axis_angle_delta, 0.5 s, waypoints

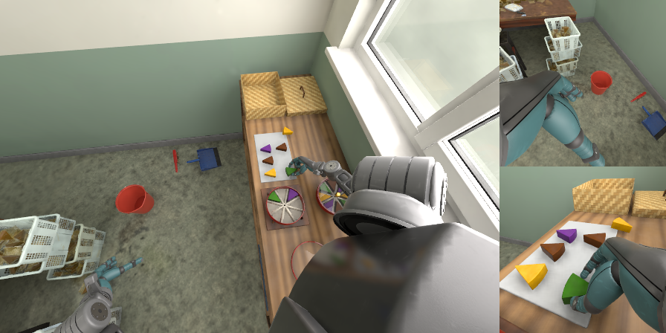R 199 -510 36, 42 41 -81, 69 -72 0, 21, tips 15 22 124, 15 72 126, 6 44 74, -10 40 66. L 537 195 230, 9 -58 -81, -81 -52 29, 96, tips 15 12 123, 21 -106 124, 4 -106 125, -13 -107 122. Base. Camera 192 -52 909, 22 -37 -90, -86 -52 0

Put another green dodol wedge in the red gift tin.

right position: 0.0 0.0 -0.2; rotation: -0.27 -0.96 0.06 0.7; gripper: 0.3; thumb: 0.0 0.5 -0.1; index: 0.0 -0.8 -0.2; middle: 0.0 0.0 -0.2; ring: 0.0 0.0 -0.2
left position: 0.0 0.0 -0.1
base: 0.0 0.0 0.0
